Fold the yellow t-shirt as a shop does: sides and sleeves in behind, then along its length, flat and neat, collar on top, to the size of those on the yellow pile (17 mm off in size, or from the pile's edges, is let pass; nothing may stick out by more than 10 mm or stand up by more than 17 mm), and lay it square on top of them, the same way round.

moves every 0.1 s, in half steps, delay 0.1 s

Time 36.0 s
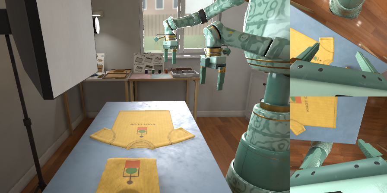C518 R537538541500600499471501596110e595469583 L571553446499600500528500404110e631512408

hold
R500498500 L500498500
Re501504502 Le499508503
L502500499
R502500499
L500498500
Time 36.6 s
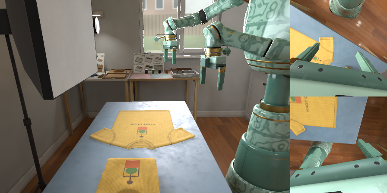C518 R537538541500600499471501596110e595470583 L571553446499600500528500404110e631513409

hold
hold
R501502493500500500460 L498498490498514501460
R501502487501500502460 L494498481498530501460
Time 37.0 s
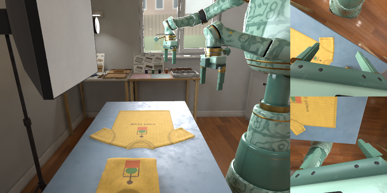C518 R537538541500600499471501596102e595470583 L570553446499600500525500403096e630513408

R502502484499500503460 L493498477498536501460
R502504484499500503473 L495498478498534501475
R503504486 L495498478497534503500
R503504486 L493498479497534503500
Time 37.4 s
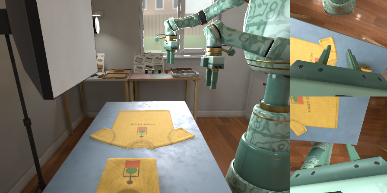C518 R537539537498600499471500596045e595471582 L569553441497600498499498400045e629512403

R502504484 L493498479496534502500
R502504484499500503500 L493496479498534501500
R502502484 L493498479498536501500
R503502486 L493498479498536501500
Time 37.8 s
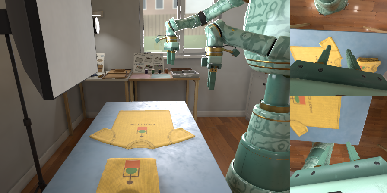C518 R538540534497600499471501596045e594473581 L567552437496600497473496404045e627511397

R503504486501500502500 L493498479496534502500
R502504484499500503500 L493496479497534503500
R502504484 L495498478497534503500
R502502484 L495498478498536501500
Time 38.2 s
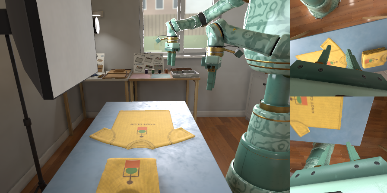C518 R538541531496600498471501596045e594475580 L566552432493600496449493414045e627510392

R503502486501500502500 L493496479498536501500
R503504486 L493496477496534502500
R503504486499500503500 L493498479496534502500
R502504484 L493498479496534502500
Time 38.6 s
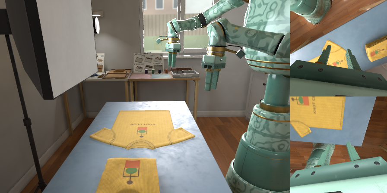C518 R538542528495600498471500596045e593476578 L565551427491600496428491431045e626508386

R502504484 L493498479499534503500
R502504484501500502500 L493498479499536503500
R503504486 L493496479496536502500
R503504486499500503500 L493496479496534502500
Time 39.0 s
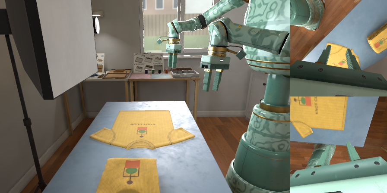C518 R539543525494600498471500596045e592478577 L563551423489599496413488452045e626507381

R503502486 L494498481498534501500
R502502484499500503500 L494498481498534501500
R500504485 L493498479496534502500
R502504484 L493498479497534503500
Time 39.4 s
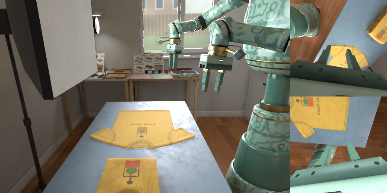C518 R539544521492600498471500596045e592480576 L562551419487599497404487476045e626505377

R503504486499500503500 L492498480496534502500
R503502486 L489498479494534500500
R503504486499500503500 L486498477494534500500
R502504484499500503500 L487496479494532502500
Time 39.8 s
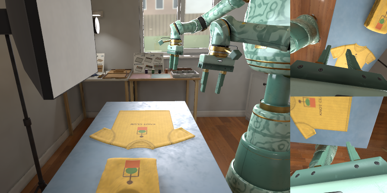C518 R539545519491600497471500596045e592481575 L560551415485599497401485499045e625503374

R502504484499500503500 L487498479493532503500
R500502485499500503500 L486498477493534503500
R500502485500500504500 L486496477492534501500
R502502484500500504500 L487496479494532500500
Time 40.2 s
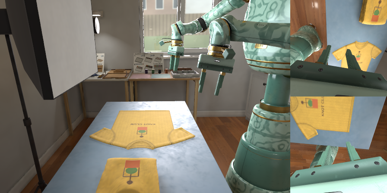C518 R539546515488599496471500596045e591483573 L556550410483598495405485527045e624500370

R503504486499500503500 L487498479494532500500
R503504486499500503500 L486498477493534503500
R502504484499500503500 L487498479493534503500
R502504484499500503500 L487498479494532500500
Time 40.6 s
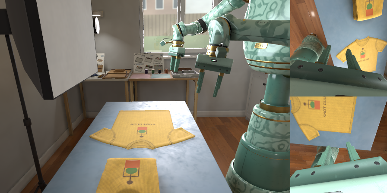C518 R540547512486599496471500596045e591485571 L553550405481598495415486550045e623498367

R500504485499500503500 L486498477494532500500
R500502485499500503500 L486498477493532503500
R502502484499500503500 L487498479493534503500
R505502485500500504500 L487498479494534500500
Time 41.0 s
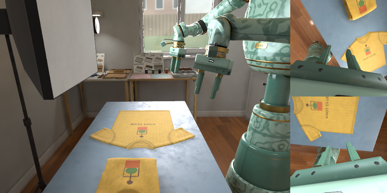C518 R540547508485599495471500596045e591487570 L550550401478597495430488570045e623496365

R503504486500500504500 L487498479494532500500
R500504485499500503500 L487498479493532503500
R500504485499500503500 L487498479493534503500
R503502486499500503500 L487496479494534502500
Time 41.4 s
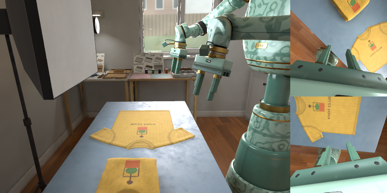C518 R540548505482598495471500596045e590488568 L547550396476597495450492586045e623493362

R503504486499500503500 L487496479494532500500e499498492
R501504487499500503500 L488498481494530500500
R501502491 L492498490496520502500
hold
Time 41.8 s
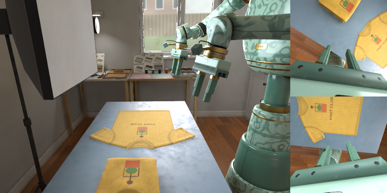C518 R540549503480598494471500596045e590490567 L544549393474597496468495595045e622493361

L502500499
hold
hold
hold
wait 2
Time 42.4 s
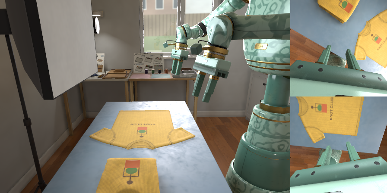C518 R540549503480598494471500596045e590490567 L545549392474597496469495595045e623493360

hold
R502498499e499508503 L500498500e497506497
Re497512503 Le496510495
R500498500e497512503 Le498512494
Re495510504 L500496500e498510494
Re495512504 Le496514495
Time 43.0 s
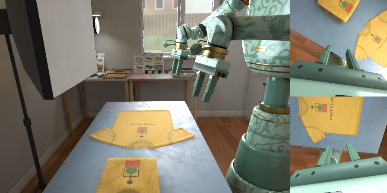C518 R540549503480598494471500596045e590493567 L544549392474597497469495595045e622495359

Re493514505 Le495516493
R500498500e492516506 L500498500e495518493
Re492516506 Le494520492
Re492518506 Le492520492
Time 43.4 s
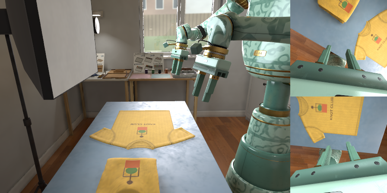C518 R540549503480598494471500596045e588496568 L545549392474597496469495595045e621499358

R500498500e492520506 Le492520490
Re490520506 Le492522490
Re487520505 L500498500e490522491
R502498499500500500500e487522505 Le490524491
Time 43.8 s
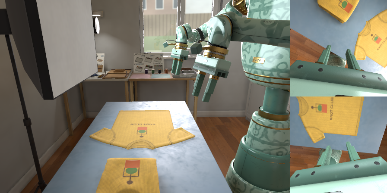C518 R540549503480598494471500596045e586500569 L545549393474597496469495595045e619503356

Re487522505 Le489524489
R500498500e486522503 Le487524490
Re486522503 Le487522490
Re486522503 L501498502e487522490
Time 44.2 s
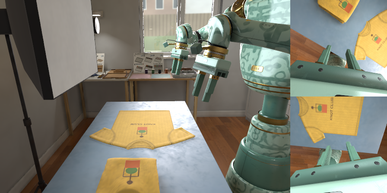C518 R540549503480598494471500596045e584504570 L545549392474597496469495595045e618507354

Re484520504 Le487520490
Re484520502 Le487520490
Re484520502 Le487518490
Re486520502 L500498500e485518491
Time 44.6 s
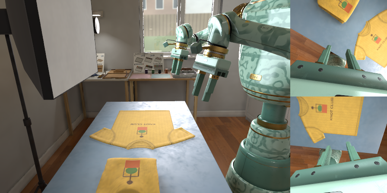C518 R540549503480598494471500596045e580508571 L545549393474597496469495595045e615512352

Re486518502 Le485516491
Re486518502 Le485516491
Re483518501 Le485516489
Re483518501 Le485514489
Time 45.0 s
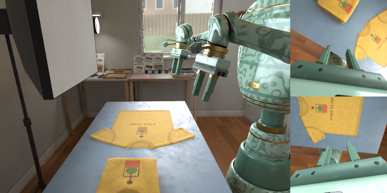C518 R540549503480598494471500596045e577512571 L544549393474597496469495595045e612516350

Re483518501 Le485514489
Re483518501 L502498499e485512489
R499500498e482518499 Le485512489
Re484518498 Le485512491
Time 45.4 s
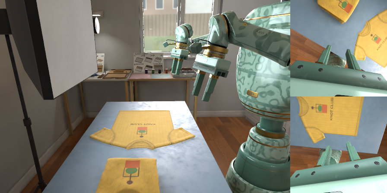C518 R540549503480598494471500596045e573517571 L545549392474597496468495595045e608519347

Re485516500 Le485510491
Re485516500 Le485508491
Re485516500 L501500502e485508491
Re485516500 Le485508491
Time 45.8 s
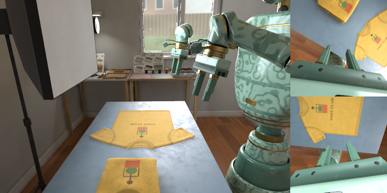C518 R540549503480598494471500596045e569520571 L545549392474597496468495595045e605521345

Re485516500 Le485510491
Re484516498 Le485508491
R500500500e487514499 Le488506492
Re491510499 Le491506495
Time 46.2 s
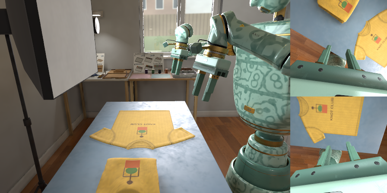C518 R540549503480598494471500596045e567523571 L544549392474597496468495595045e603523344

Re493508499 Le494504496
Re493508499 L503500501e494504496
Re494508500 Le494506496
R500502500e496506500 Le494504496
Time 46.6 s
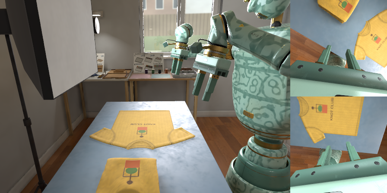C518 R540549503480598494471500596045e565525570 L545549392474597496468496595045e601524343

Re496506500
hold
Re498504501 Le499502498
hold
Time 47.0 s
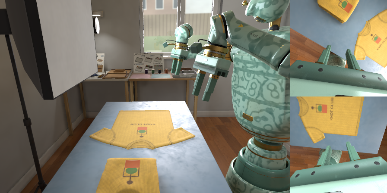C518 R540549503480598494471500596045e564526570 L545549392474597496468496595045e600524342

hold
hold
hold
B501499498
B503497492
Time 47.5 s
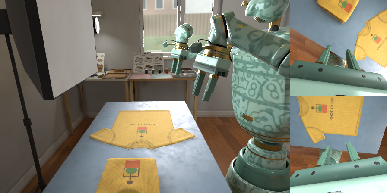C518 R540549503480598494471500596045e564526570 L545549392474597496468496595045e600524343

B506494482
B510490471
B514486461
B517483452
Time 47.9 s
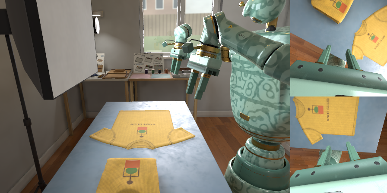C518 R539549512480598496477500597045e568526580 L537549402474597498474495597045e585524350

B519480445
B521477439
B522476434
B523475430
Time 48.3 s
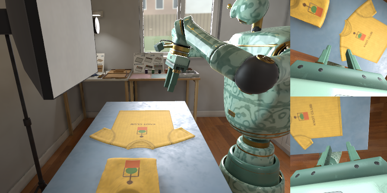C518 R538549533479598498491500600045e575526595 L520549425474597502489495599045e564524365

B524474429
B524474430
B524474430
B523475433
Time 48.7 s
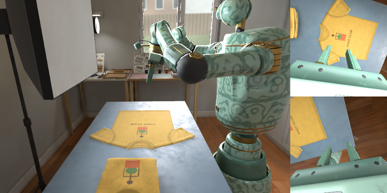C518 R543549564480598503512500599045e592526617 L502549462475597507509496599045e533524394

B521477438
B519480443
B517483451
B514486459
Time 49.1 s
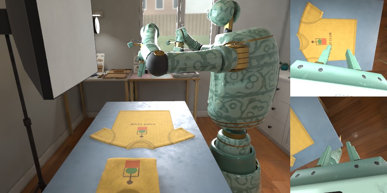C518 R554549594481598507532500595045e614526636 L493549501477597511530496595045e507524431

L501500498 B511489469
B507492480
B504496490
hold
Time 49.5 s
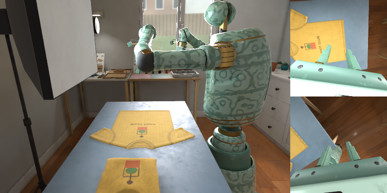C518 R559549604481598508540500592045e621526640 L492549517478597513537496593045e502524443

hold
hold
hold
hold
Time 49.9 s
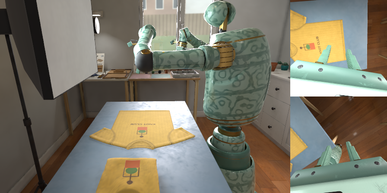C518 R560549604481598508540500592045e622526640 L492549518478597513537496593045e501524444

E511496
E536488
E570477
E602466
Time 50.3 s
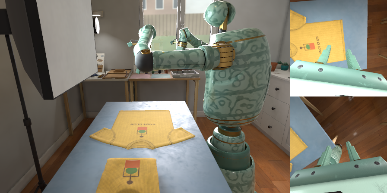C518 R560549604481598508540500592045e622526640 L492549518478597514537496593045e501524444

E625459
E633456
E626458
E604465
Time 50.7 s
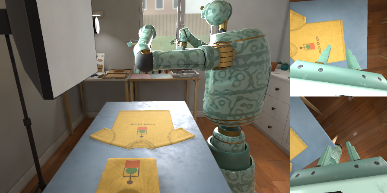C518 R560549604481598508540500592045e622526640 L492549518478597513537496593045e501524444

E569477
hold
hold
hold
